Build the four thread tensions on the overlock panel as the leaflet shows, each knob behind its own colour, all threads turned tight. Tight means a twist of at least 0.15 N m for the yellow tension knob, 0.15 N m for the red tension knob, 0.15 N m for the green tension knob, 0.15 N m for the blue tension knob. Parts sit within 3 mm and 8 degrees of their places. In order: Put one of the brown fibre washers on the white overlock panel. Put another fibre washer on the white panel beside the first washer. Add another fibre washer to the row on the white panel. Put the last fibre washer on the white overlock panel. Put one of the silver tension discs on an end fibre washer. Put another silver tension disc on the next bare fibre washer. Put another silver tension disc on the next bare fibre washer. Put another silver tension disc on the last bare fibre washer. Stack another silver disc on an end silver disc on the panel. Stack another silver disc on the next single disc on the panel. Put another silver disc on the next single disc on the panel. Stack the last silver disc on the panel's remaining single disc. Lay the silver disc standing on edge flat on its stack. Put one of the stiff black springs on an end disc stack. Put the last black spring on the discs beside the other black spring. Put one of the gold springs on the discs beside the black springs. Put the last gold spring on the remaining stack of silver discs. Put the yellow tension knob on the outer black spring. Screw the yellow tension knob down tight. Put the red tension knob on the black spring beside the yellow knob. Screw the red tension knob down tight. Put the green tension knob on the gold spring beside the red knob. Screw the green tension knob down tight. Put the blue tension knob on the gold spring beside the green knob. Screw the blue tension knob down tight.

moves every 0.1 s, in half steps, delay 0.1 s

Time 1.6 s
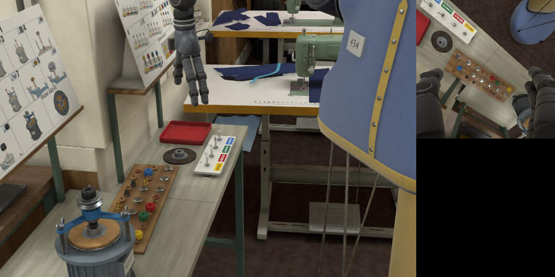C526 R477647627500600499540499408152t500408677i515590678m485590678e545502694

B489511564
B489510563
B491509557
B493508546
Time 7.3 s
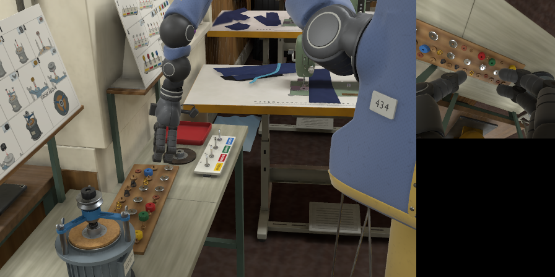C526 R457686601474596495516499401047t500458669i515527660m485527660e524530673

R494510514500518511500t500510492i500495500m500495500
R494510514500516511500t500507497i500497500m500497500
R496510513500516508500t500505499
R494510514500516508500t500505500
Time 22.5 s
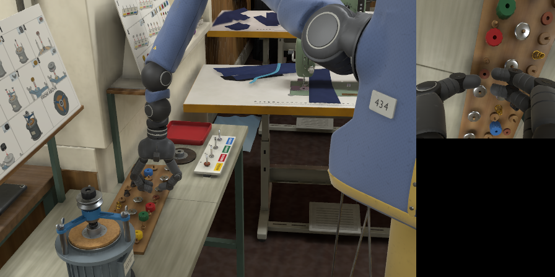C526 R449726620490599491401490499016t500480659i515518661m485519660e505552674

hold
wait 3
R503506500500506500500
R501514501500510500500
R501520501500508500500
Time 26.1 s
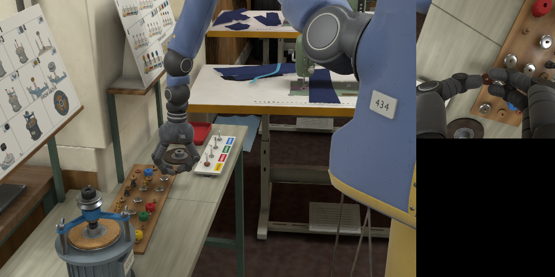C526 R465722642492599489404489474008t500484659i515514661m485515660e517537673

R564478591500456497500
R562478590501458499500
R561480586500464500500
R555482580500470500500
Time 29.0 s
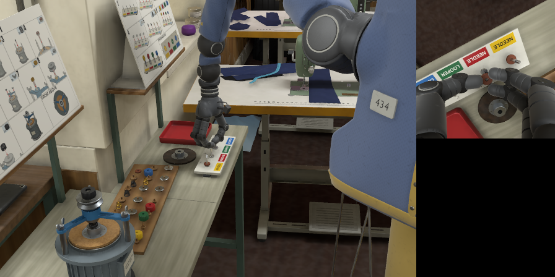C526 R492721681499599487431490428008t500484659i515514661m485515660e522528671

R501516499
R501520499
R500520497
R500520497
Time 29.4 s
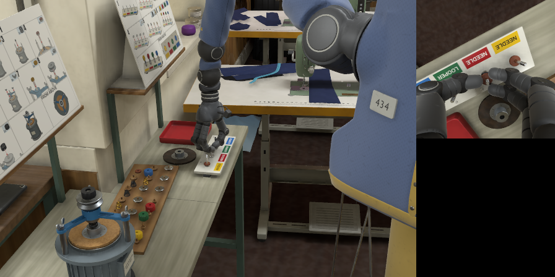C526 R492726681499599487431490428008t500484659i515514661m485515660e520532672

R501518499
R501512499
R500504497t500502499
Rt500501500i500499500m500499500
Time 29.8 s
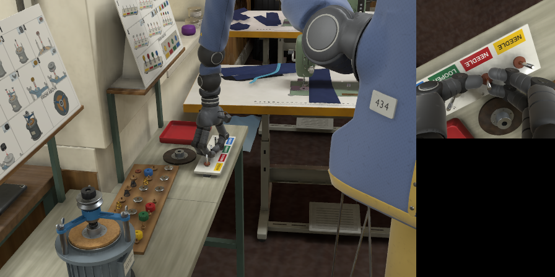C526 R492729681499599487431490428008t500484659i515514661m485515660e518535673

Rt500499500i500501500m500501500
Rt500498500i500503500m500503500
Rt500496500i500504500m500504500
Ri500505500
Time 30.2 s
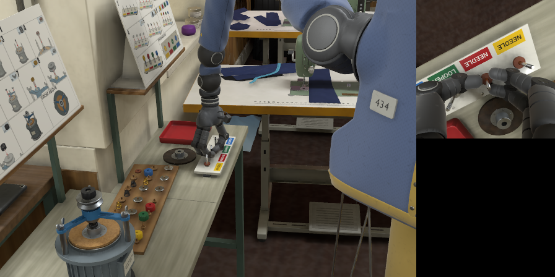C526 R492729681499599487431490428013t500482659i515516661m485517660e518535673

hold
R501498499
Ri500501499
Ri500500499
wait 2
R501482499
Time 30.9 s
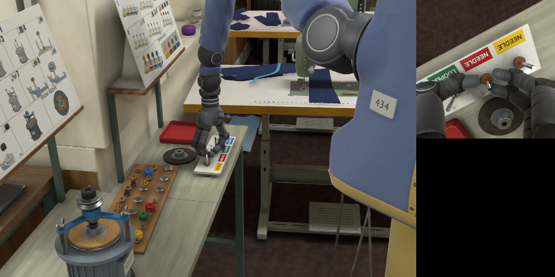C526 R492729681499599487431490428017t500479659i515519660m485519660e518535673

R500464497
R500448497
R500442494t500501500
R488454470
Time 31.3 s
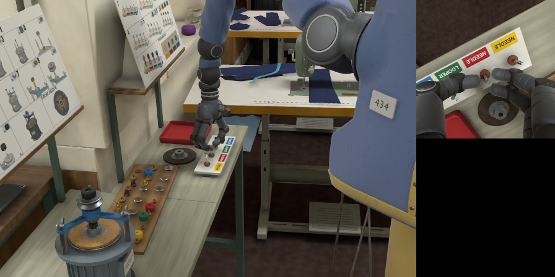C526 R492719681499599487432490428017t500479659i515519660m485519660e522527670

R471472442499498501500
R456490417499496501500
R450500403501494501500
R446506396501492501500
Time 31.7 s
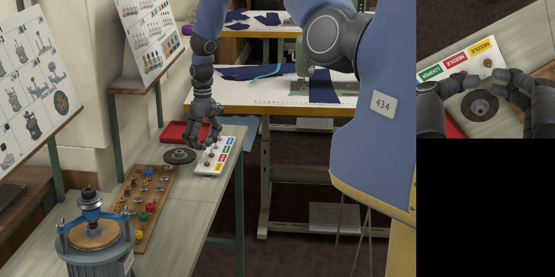C526 R485716667499599487433489426016t500480659i515519660m485519660e522524668

R446506396500492503500
R449504396500492503500
R450504397500494503500
R449506399500492503500e469542508
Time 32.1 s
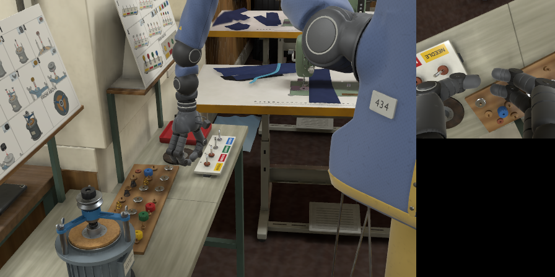C526 R471718642498599488438489422016t500480659i515519660m485519660e513529667

R449506396501490504500
R448504397501492504500
R445504400500492503500
R433506409499492504500
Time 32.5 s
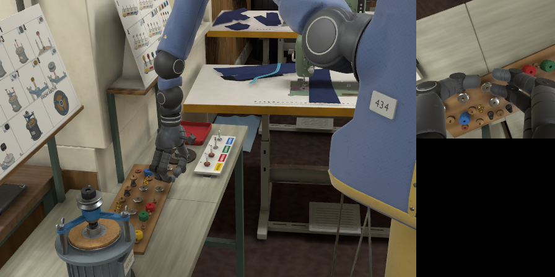C526 R461719622496599488443488419016t500480659i515519660m485519660e507536668

R422506420499492504500
R415504427500492503500
R410502434501492504500
R413502437501494504500
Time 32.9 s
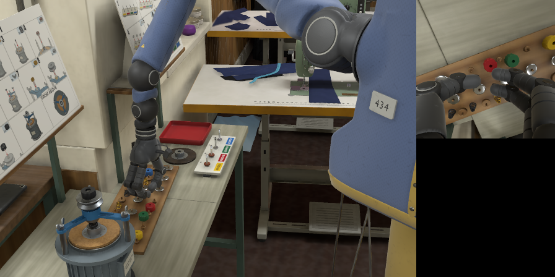C526 R442721605495599488449487415016t500480659i515519660m485519660e497550668

R419502439500496503500
R430502448500496503500
R445504458
R468510473501498501500
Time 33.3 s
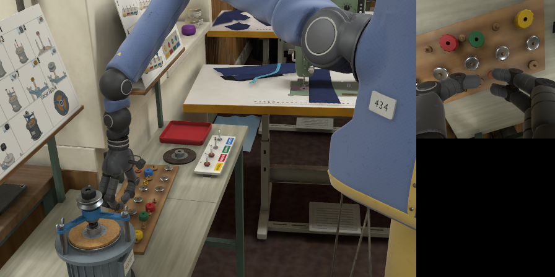C526 R423722592494599488452486413016t500480659i515519660m485519660e487568666

R483516486
R494510494
R501502499500500503500
R503496500
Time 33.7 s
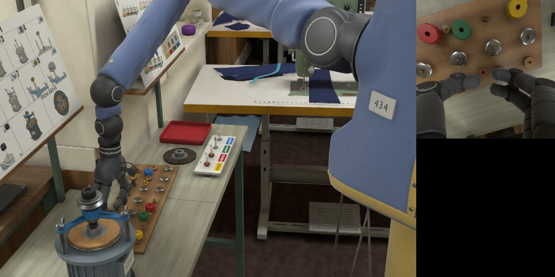C526 R421725590494599488452486413016t500480659i515519660m485519660e485573665

hold
hold
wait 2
R506496500
hold
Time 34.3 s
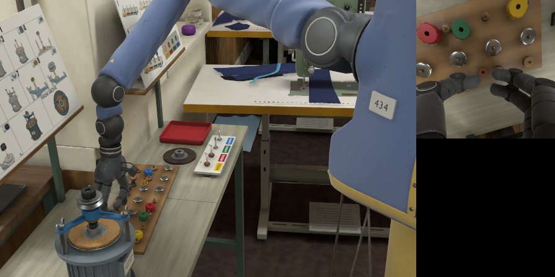C526 R421725590493599488453486413016t500480659i515519660m485519660e485572665

hold
hold
R503498500501472501500
R503498500504444501500
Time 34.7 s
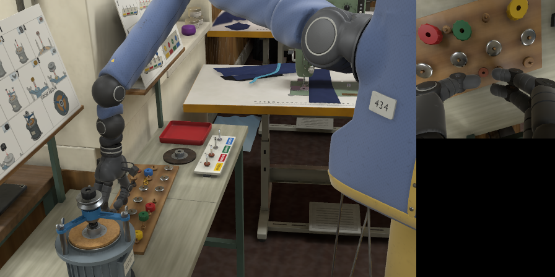C526 R421725590494599488461486409016t500480659i515519660m485519660e485572665

R500496500506436503500
R500496500504434504500
R504498499501434504500
R503496497501436504500
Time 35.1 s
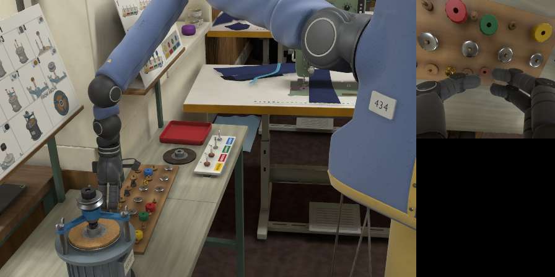C526 R421725590497599489503489401016t500480659i515519660m485519660e484573665

R501496499503436506500
R501498501503434506500
R501498501501434504500
R501496499500436506500
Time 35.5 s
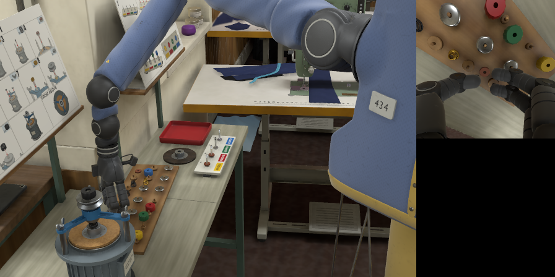C526 R421725590499599489557491418016t500480659i515519660m485519660e483573664

R503498500499440504500e499508501
R504498501499446504500
R501498501500468503500
hold
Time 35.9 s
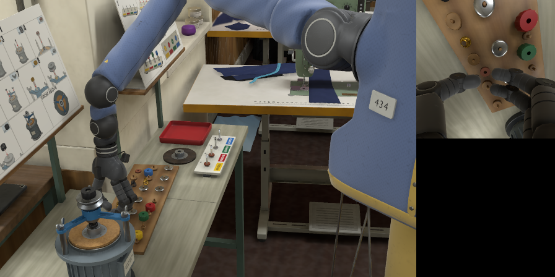C526 R421725591500599488583493445016t500480659i515519660m485519660e482573664

hold
hold
R503506497
R504516496
R503522497
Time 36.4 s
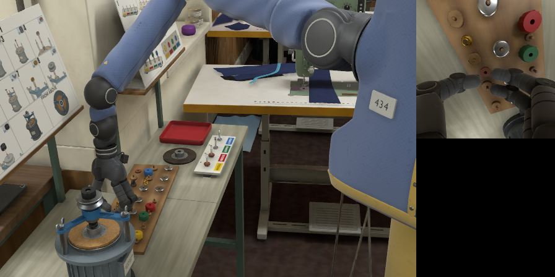C526 R421727590500599488583493445016t500480659i515519660m485519660e482574664

R503520500
R503516500
R503510500
R501506499
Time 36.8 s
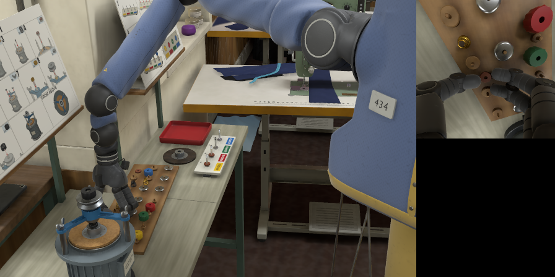C526 R421732590500599488583493445016t500480659i515519660m485519660e481579663

R501502499
hold
Rt500504500i500496500m500495500
Ri500495500
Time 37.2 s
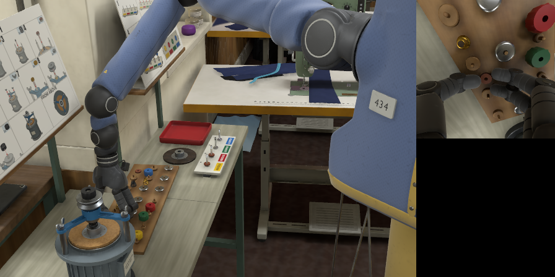C526 R421732590500599488583493445016t500481659i515519660m485519660e481579663

Rt500504500i500495500m500495500
Rt500504500i500495500m500494499
R501498499t500498500i500501500m500494499
Rm500493499
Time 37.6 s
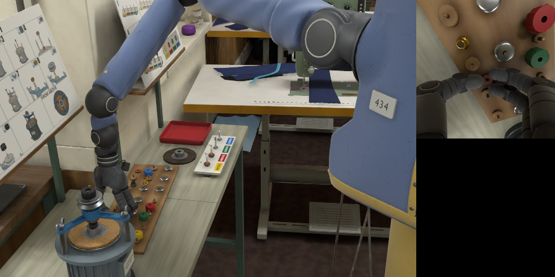C526 R421732590500599488583493445008t500484659i515515661m485515661e481579663

Rt500501499i500498499m500497498
Rt500504498i500496498m500497497
hold
Rm500497498
hold
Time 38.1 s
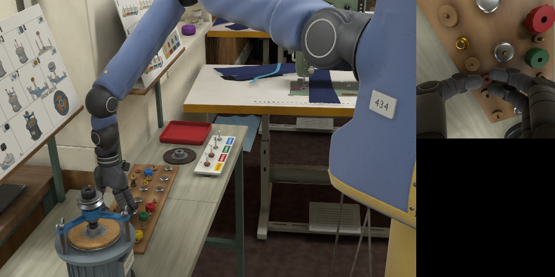C526 R421732590500599488583493445008t500484658i515515660m485514661e481579663

Ri500496499
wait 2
R501494499
R501488499499500501500
R501482499
R503478500
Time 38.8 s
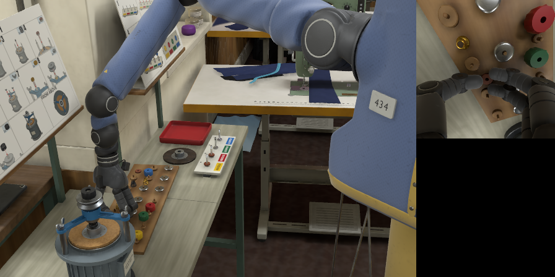C526 R421732590500599488583493445008t500484658i515515661m485514661e481578663

R517474512500502500500t500502499
R535470527500504500500i500497498m500498499
R559472546500508500500
R578480560500510500500
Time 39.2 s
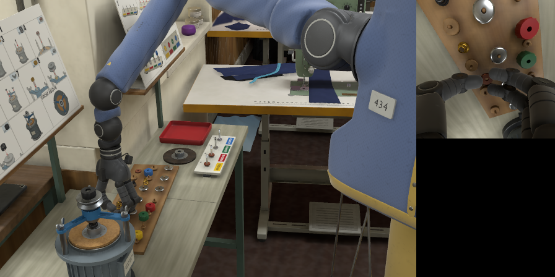C526 R425727593500599488583493444008t500484658i515514661m485514661e484570664

R590484569500512500500
R590486572499514499500
R590486572499516499500e545432506
R587484572500518500500t500503499
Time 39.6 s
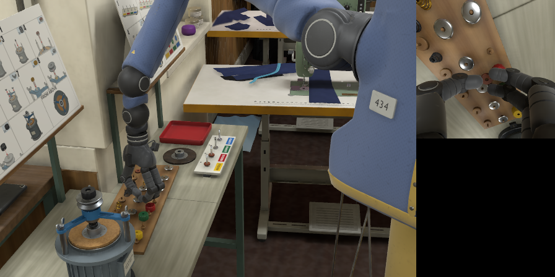C526 R443724607499599488577494437008t500484659i515514660m485514661e492550665

R581484577500518500500t500502499
R571484584499518499500
R561484591499518499500
R552482600500520500500
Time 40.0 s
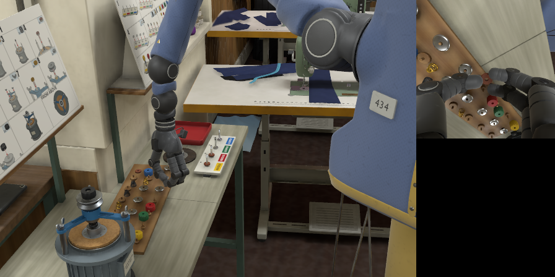C526 R462721627497599488566493425008t500483659i515514660m485514661e505533665

R550482600500520500500
R550482600500520500500
R551482598500520500500
R550482600500520500500
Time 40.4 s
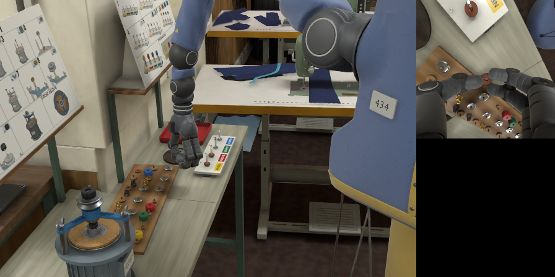C526 R472718646495599488555493417008t500483659i515514660m485514661e511527665

R551482598500518500500e537488512
R551482598500516500500
R550484600501516501500
R548484598503516500500
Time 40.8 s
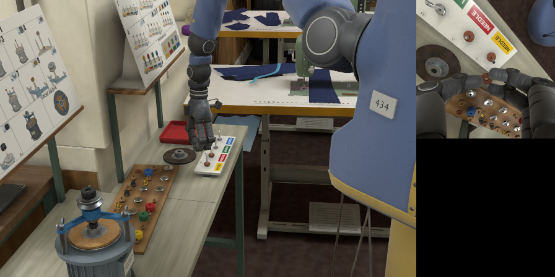C526 R484714672493599489542493409008t500483659i515514660m485514661e522521667

R547484591501514499500
R543486587500512500500
R534498570501508501500
R526514550503506500500
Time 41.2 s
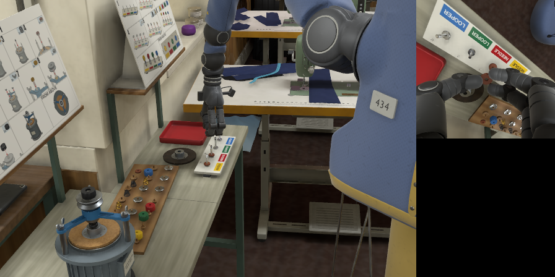C526 R494712692492599490532493406008t500483659i515514660m485514661e527521669

R514524526501504499500
R506524509
R501514499
hold
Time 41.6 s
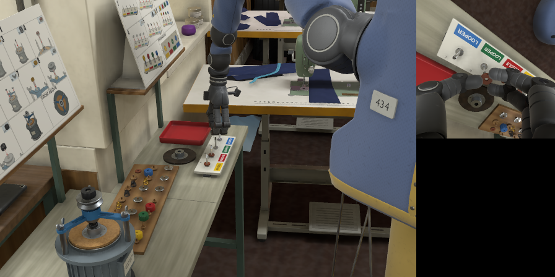C526 R497717697492599490530493405008t500483659i515514660m485514661e526526671

hold
hold
hold
hold
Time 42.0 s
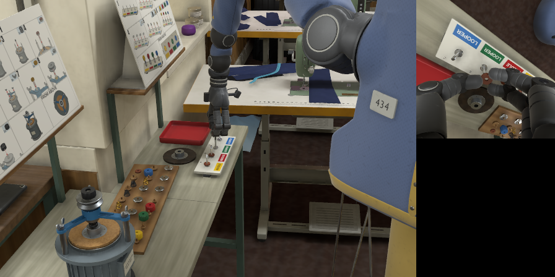C526 R497717697492599491530493405008t500483659i515514660m485514661e526526671

R499498499
R497498497
hold
hold
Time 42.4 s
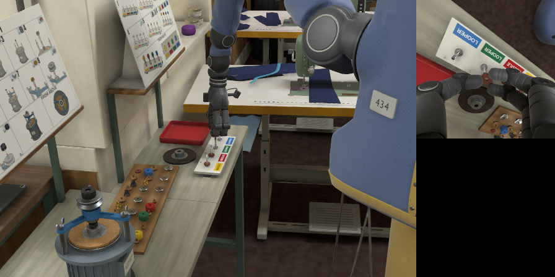C526 R496717697492599491530493405008t500483659i515514660m485514661e526526671

hold
R499500499
R496504501
R499506501
R500506500
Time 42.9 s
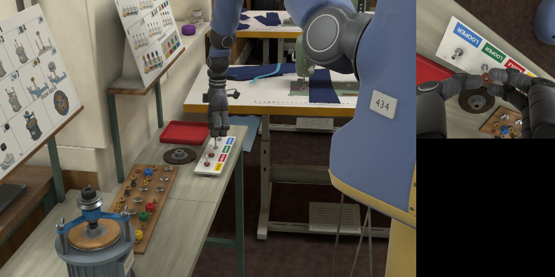C526 R496718698492599490530493405008t500483659i515514660m485514661e525527672

R500506497
R500506497
R500508497
R501510499
